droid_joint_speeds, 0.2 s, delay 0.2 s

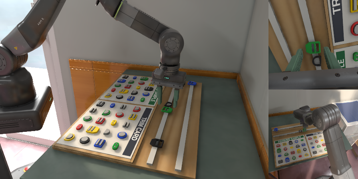R joints 11 55 64 0 61 -68, 650 -185 53, 0 0 -100, -83 56 0, 48. Torso joints 430. Camera 430 -854 439, 13 89 -43, 99 -15 -2

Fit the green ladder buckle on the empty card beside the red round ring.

[0.00, 0.04, 0.00, 0.00, -0.04, 0.00, 0.56, 0.000]
